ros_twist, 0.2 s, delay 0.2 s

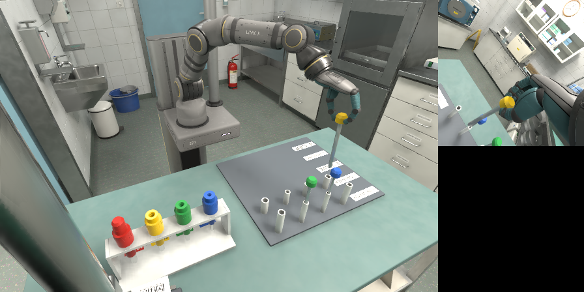R 628 218 311, 21 6 -97, 94 27 22, 20, tips 12 22 104, 18 55 105, 4 54 106. Base. Camera 978 -251 595, -76 31 -58, 40 92 -3

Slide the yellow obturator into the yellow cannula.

twist: {linear: {x: 0.017, y: -0.240, z: 0.052}, angular: {x: -0.04, y: -0.02, z: -0.44}}
gripper: {position: 0.005}
thumb: {thumb_x: 0.000, thumb_y: 0.000, thumb_z: 0.000}
index: {index_x: 0.000, index_y: 0.000, index_z: 0.000}
middle: {middle_x: 0.000, middle_y: 0.000, middle_z: 0.000}
cmd_vel: {linear: {x: 0.000, y: 0.000}, angular: {z: 0.00}}
